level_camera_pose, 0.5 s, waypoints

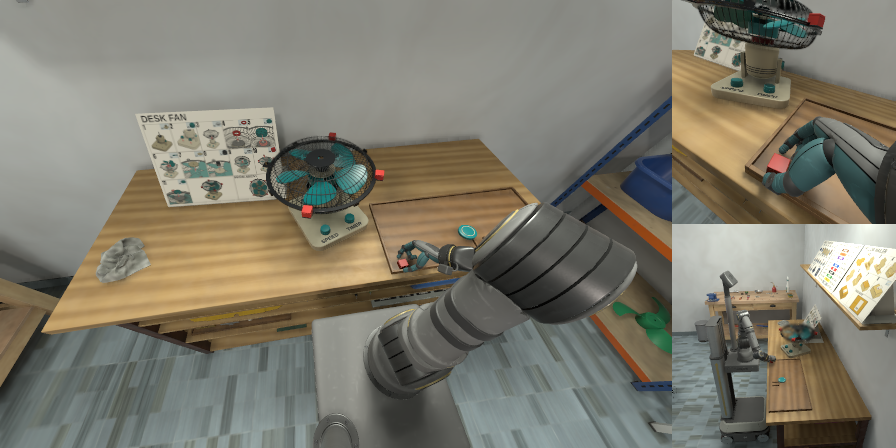R 194 580 304, -55 82 -13, -24 0 97, 20, tips 13 17 104, 13 62 105, 5 37 62. Base. Head -9 53. Camera 606, 0 79 61, 100 0 0
R549645326445582487476500597020t500500500i500500500m500500500 B500500500 E500500

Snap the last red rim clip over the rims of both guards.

R548645326445582487476500597013t500504500i500496500
